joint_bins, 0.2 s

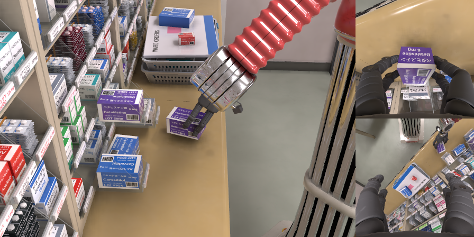R joints 104 -2 -68 59 92 -115 -26, 516 50 642, 0 0 -100, 0 100 0, 126, tips 18 -74 147, 18 74 147, -18 74 147, -18 -74 147. L joints 19 50 -67 107 8 -71 5, 387 302 67, 42 22 -88, -46 89 0, 65, tips 18 43 146, 18 -38 146, -18 -38 146, -18 42 147. Torso joints 703. Camera -354 1009 806, 62 -53 -58, -65 -76 -1

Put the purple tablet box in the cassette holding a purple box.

128 128 128 127 128 128 128 255 128 128 128 128 128 128 128 128 128 128 128 128 129 140 134 154 136 111 129 101 128 128 128 128 128 128 128 128 128 128 128 128 128
